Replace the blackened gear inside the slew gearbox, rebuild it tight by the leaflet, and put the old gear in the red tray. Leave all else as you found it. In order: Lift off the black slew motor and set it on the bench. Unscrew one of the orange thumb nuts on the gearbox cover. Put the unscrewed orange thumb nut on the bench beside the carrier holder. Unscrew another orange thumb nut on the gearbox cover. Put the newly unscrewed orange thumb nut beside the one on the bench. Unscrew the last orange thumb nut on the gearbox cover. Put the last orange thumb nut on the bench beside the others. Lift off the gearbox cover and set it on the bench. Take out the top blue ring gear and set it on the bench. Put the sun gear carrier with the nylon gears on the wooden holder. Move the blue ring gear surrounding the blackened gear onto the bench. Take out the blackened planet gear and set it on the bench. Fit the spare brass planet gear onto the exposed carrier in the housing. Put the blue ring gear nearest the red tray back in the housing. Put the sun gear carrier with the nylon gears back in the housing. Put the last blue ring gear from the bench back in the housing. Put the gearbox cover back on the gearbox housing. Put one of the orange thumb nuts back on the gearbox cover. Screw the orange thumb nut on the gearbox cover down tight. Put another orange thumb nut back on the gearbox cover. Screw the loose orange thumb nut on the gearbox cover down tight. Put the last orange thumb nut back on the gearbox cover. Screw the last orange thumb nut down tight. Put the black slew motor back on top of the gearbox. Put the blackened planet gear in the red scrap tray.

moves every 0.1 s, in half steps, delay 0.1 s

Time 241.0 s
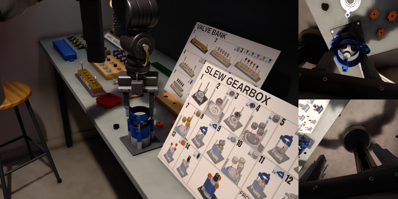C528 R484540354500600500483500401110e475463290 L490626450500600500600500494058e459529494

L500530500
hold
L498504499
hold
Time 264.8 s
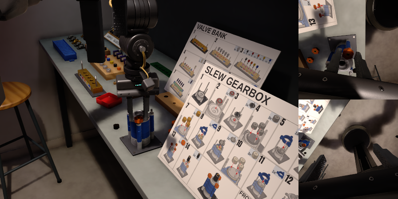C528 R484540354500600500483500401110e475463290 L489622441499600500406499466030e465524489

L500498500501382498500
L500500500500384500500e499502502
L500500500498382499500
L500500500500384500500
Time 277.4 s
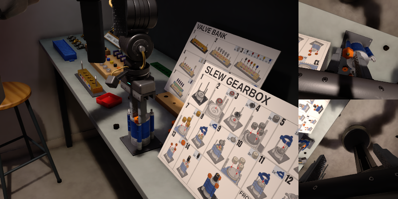C528 R484540354500600500483500401110e476463290 L489622441500600500447500585030e465523489

L498500499500406500500
L500500500500386500500
L500500500500386500500e499502502
L500498500500382500500
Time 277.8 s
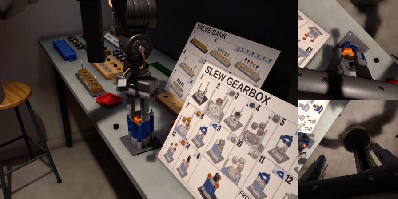C528 R484540354500600500483500401110e476463290 L489622441500600500407500538030e465523489

L500498500500382500500
L500500500500384500500
L500500500500384500500e500502500
L501500498500384500500
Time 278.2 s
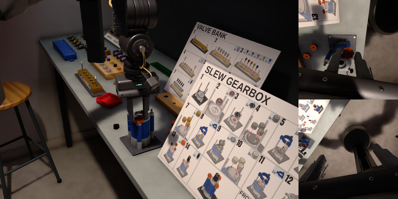C528 R484540354500600500483500401110e475463290 L489622441500600500410500456030e465524489

L501500498500384500500
L498500499500382500500e500502500
L498500499501386498500
L500498500501384498500
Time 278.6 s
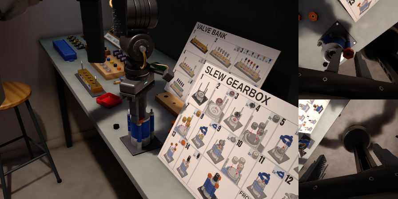C528 R484540354500600500483500401110e476463290 L489622441500600500472500404030e465525489

L500500500500384500500
L500500500498384499500e497500503
L500500500500382500500
L500498500500384500500
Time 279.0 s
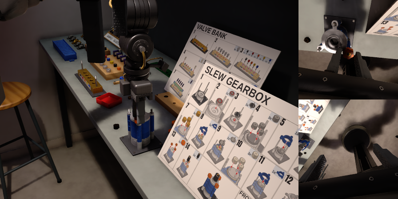C528 R484540354500600500483500401110e476462290 L489622441500600500553500415030e465525490

L498500499500384500500
L498500499500382500500e499500502
L500500500500384500500
L500498500500384500500
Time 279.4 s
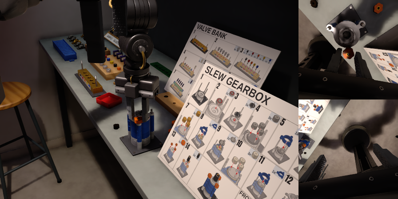C528 R484540354500600500483500401110e475463290 L489622441500600500598500483030e465526490

L500498500500384500500
L500500500500382500500e501502498
L500500500500384500500
L500500500498394499500
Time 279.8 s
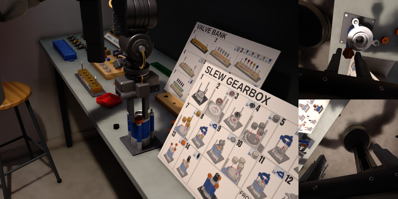C528 R484540354500600500483500401110e475463290 L489622441500600501579500561030e465527490

L498500499498408499469e498502499
L500500500500442500500
L500498500500476500500
hold
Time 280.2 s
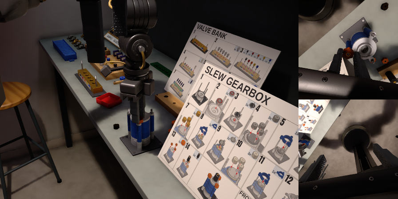C528 R484540354500600500483500401110e475463290 L489622441500600500537500593024e465527490

hold
hold
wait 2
L500500500500546500500
L500500500500594500500
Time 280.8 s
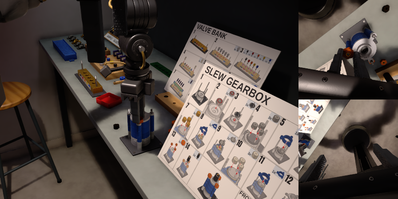C528 R484540354500600500483500401110e475463290 L489622441500600500546500589024e464527490

L500500500500614500500e501492498
L500500500502616501500
L498500499502616501500
L498500499500616500500
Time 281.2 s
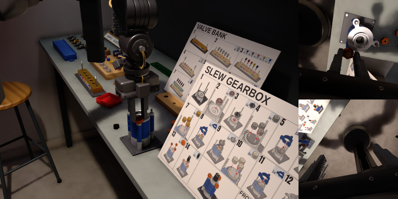C528 R484540354500600500483500401110e476463290 L489622441500600500597500526024e465526490

L498500499500616500500
L498500499500618500500e501492498
L498500499500618500500
L498500499500618500500
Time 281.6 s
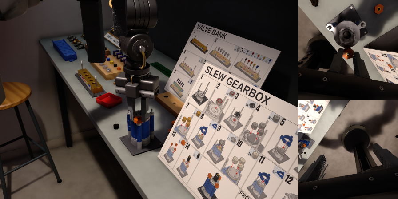C528 R484540354500600500483500401110e476463290 L489622441500600500584500446024e465526490

L498500499500616500500
L498500499500616500500e501492498
L498500499500618500500
L498500499500616500500
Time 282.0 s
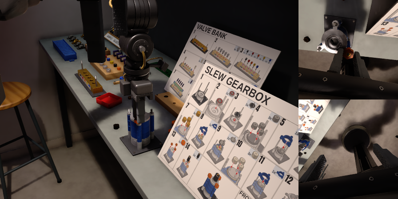C528 R484540354500600500483500401110e476463290 L489622441500600500516500401024e465525489

L498500499500618500500
L498500499500614500500e503492497
L498500499500614500500
L500500500501618498500
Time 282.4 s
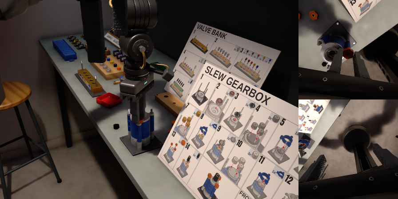C528 R484540354500600500483500401110e476463290 L489622441500600500438500422024e465524489

L500500500501616498500
L500500500501618498500e504494493
L500500500501618498500
L500500500501616498500
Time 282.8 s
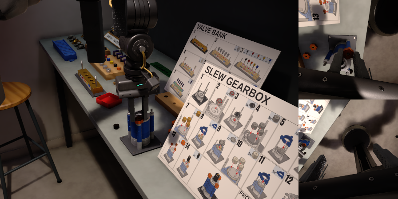C528 R484540354500600500483500401110e475463290 L489622441500600500400500494024e465523489

L500500500500616500500
L500500500500616500500e503490497
L500500500500610500500
L500500500501598498510
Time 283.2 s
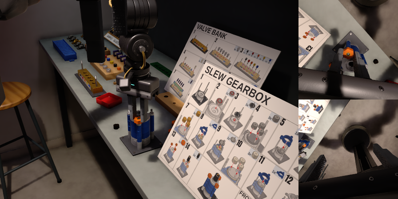C528 R484540354500600500483500401110e476463290 L489622441500600500426500567024e466522488

L498500499502562501507
hold
hold
hold
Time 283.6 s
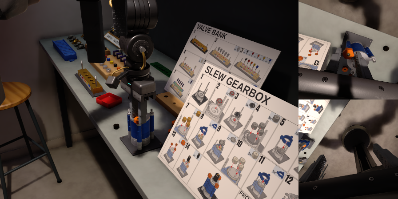C528 R484540354500600500483500401110e476463290 L489622441500600500447500585031e466522488

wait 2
L502478501500482500500
L505456504498460499500
L515450513498432499500
L529458524500408500503
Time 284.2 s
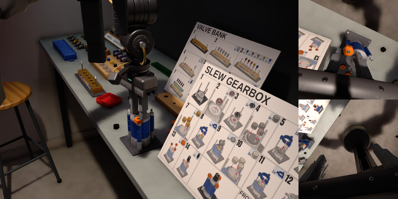C528 R484540354500600500483500401110e476463290 L490616442500600500432500573031e463519490

L546472539502396501500e490486505
L558486546500392500500e496494502
L564496551500392500500e500502500
L564498554500392500500e504506498
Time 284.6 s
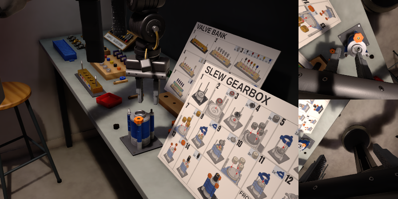C528 R484540354500600500483500401110e476463290 L500611450500600500400500508034e462517490

L561500552500392500500
L556504545501394498500
L543522533501396498500
L529542524501394498500
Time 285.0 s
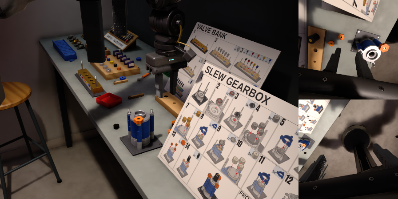C528 R484540354500600500483500401110e476463290 L512612460500600500423499436034e464521489

L515564513501392498500
L506578505500392500500e511552499
L502584501500392500500e511556496
L500580500501396498500e510556498
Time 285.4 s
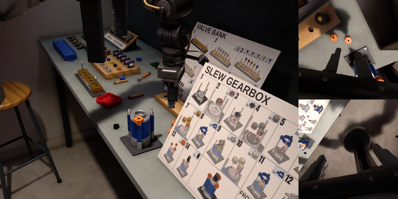C528 R484540354500600500483500401110e476462290 L515625462499600500490500401034e467531488

L498570499501408498500e505554497
L501550498500428497500e501538498
L498532499500460500500
L498510499500486500500
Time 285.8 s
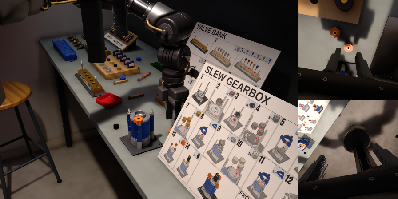C528 R484540354500600500483500401110e475463290 L515639463500600500548500412034e468540488

hold
hold
L500518500500506500500
L500534500500512500500
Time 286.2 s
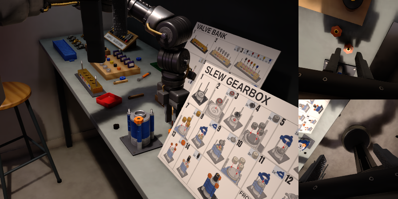C528 R484540354500600500483500401110e475463290 L515639462500600500550500413034e468541487

L500536500500510500500
L500526500500506500466
hold
L498504499500500500500
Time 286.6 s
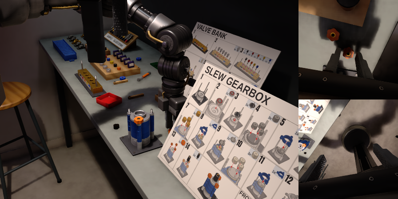C528 R484540354500600500483500401110e475463290 L515646462500600500544500410027e469544486

hold
hold
hold
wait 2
L500472500500470500500
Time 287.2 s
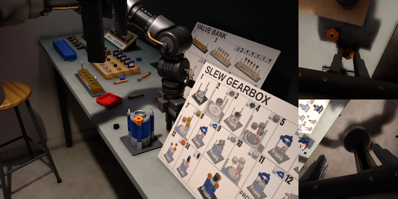C528 R484540354500600500483500401110e475463290 L515646462500600500544500410024e469544486

L500444500500440500500
L500420500500412500500
L498412499500394500500e488458514
Re499498502 L496410499500386500500e491436508
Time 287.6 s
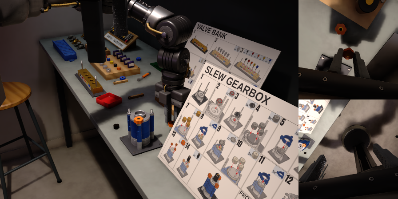C528 R484540354500600500483500401110e476463290 L515634462500600500580500441024e466538489

L490414497500384500500e490428505
L471432494499384502500e480440512
L448450490499382502500e466454521
L427468488499382502500e460472526
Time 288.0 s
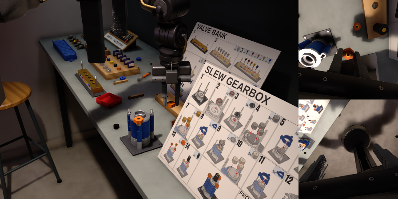C528 R484540354500600500483500401110e475463290 L511618461501600500598499520024e462526492

L415480486499384502500e453488531
L409486484499382502500e451482530
L409490484499382502500e454486527
L420496483499384502500e462498523
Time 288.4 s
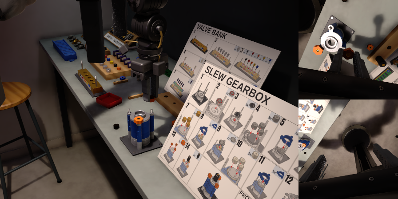C528 R484540354500600500483500401110e475463290 L493614459501600501551499586024e452522498

L434512486499388502500e470512520
L460528492499414502500
L481536497499444502500
L496532499500472500500
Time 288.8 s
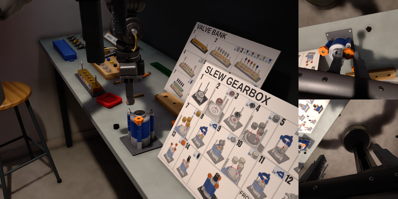C528 R484540354500600500483500401110e475463290 L482617456500600500483500599024e449526501

L500526500
L500514500
hold
hold
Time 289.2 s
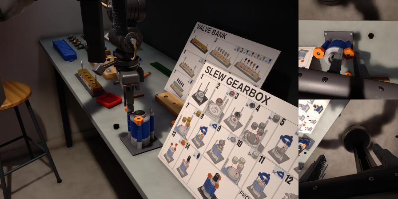C528 R484540354500600500483500401110e475463290 L482621456500600500475500597024e449528501

hold
L500502500500548500500
L500502500500594500500e500498500
L500502500500616500500
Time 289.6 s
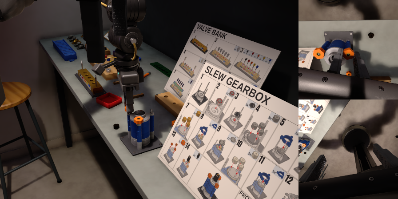C528 R484540354500600500483500401110e475463290 L482621456500600500497500600024e449528501

L500502500500616500500
L500502500500616500500e501498498
L500502500500618500500
L500502500500618500500
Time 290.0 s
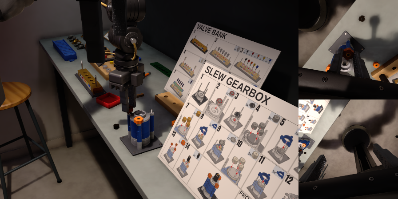C528 R484540354500600500483500401110e475463290 L482621456500600500572500570024e449527501

L500502500500616500500e501496498
L500502500500616500500
L500502500501618498500
L500502500501618498500e503496500
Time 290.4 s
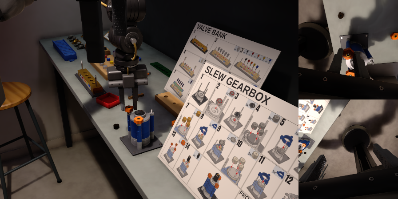C528 R484540354500600500483500401110e475463290 L482621456500600500600500493024e449527500

L500502500500616500500
L500502500500618500500
L500502500500616500500
L500502500500616500500e501494498
